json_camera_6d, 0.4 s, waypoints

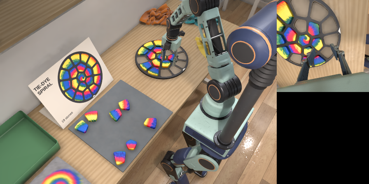R 183 -194 1575, -1 59 80, 81 48 -35, 63. Base. Camera 1224, 0 -60 -80
{"arm": {"position": [0.183, -0.194, 1.575], "rotation": [0.592, -0.647, 0.481, 0.806, 0.479, -0.347], "gripper": 0.063}, "base": [0.000, 0.000, 0.000]}

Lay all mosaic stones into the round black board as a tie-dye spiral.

{"arm": {"position": [0.129, -0.087, 1.494], "rotation": [0.373, -0.744, 0.554, 0.928, 0.300, -0.223], "gripper": 0.063}, "base": [0.000, 0.000, 0.000]}
